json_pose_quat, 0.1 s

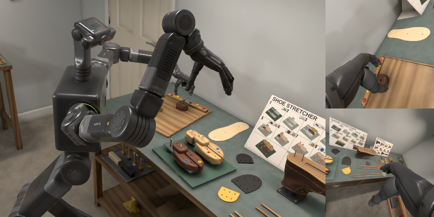R 421 -305 579, 0 0 -100, 100 0 0, 96, tips 15 -12 123, 21 106 124, 4 106 125, -13 107 122, -28 104 102. L 474 556 147, 0 4 -100, -99 -10 -1, 66, tips 15 -6 124, 23 -87 125, 7 -87 126, -10 -40 66, -21 -39 59. Base. Camera 212 -1266 1022, 7 88 -47, 100 -5 6
{"right": {"position": [0.421, -0.305, 0.579], "rotation": [0.000, 0.707, 0.707, -0.001], "gripper": 0.096, "thumb": [0.015, -0.012, 0.123], "index": [0.021, 0.106, 0.124], "middle": [0.004, 0.106, 0.125], "ring": [-0.013, 0.107, 0.122], "little": [-0.028, 0.104, 0.102]}, "left": {"position": [0.474, 0.556, 0.147], "rotation": [0.016, -0.742, 0.670, 0.012], "gripper": 0.066, "thumb": [0.015, -0.006, 0.124], "index": [0.023, -0.087, 0.125], "middle": [0.007, -0.087, 0.126], "ring": [-0.010, -0.040, 0.066], "little": [-0.021, -0.039, 0.059]}, "base": [0.000, 0.000, 0.000]}

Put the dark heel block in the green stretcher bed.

{"right": {"position": [0.422, -0.305, 0.579]}, "left": {"position": [0.472, 0.594, 0.141], "rotation": [0.007, -0.840, 0.542, 0.007], "ring": [-0.010, -0.041, 0.066], "little": [-0.021, -0.040, 0.059]}}
